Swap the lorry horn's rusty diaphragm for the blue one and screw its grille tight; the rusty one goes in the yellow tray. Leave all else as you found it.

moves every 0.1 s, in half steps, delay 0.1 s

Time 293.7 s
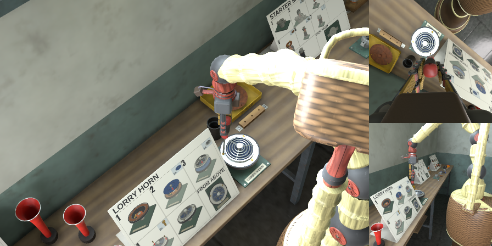C555 R508827471499600498473498404030e561698405

R502494499501558502500
R502488499501506502500
R502486499502452501500
R502490499503414503500
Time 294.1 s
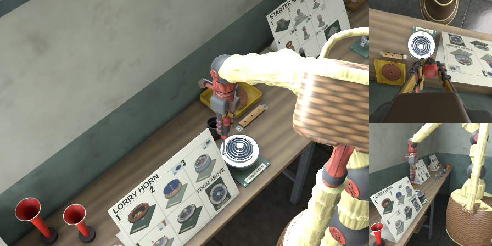C555 R508826471498600498455498411030e562697404

R503496497503396503500
R504496499502394501500
R504496499502396501500
R502496499502396501500
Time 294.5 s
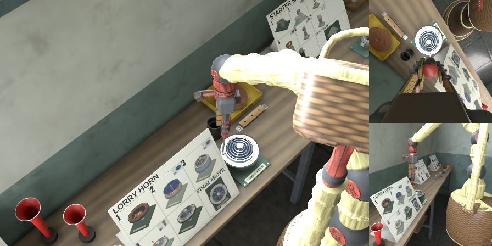C555 R508826471498600499530499405030e562697403

R502496499502394501500
R502496499502394501500
R502496499502394501500
R502496499502394501500
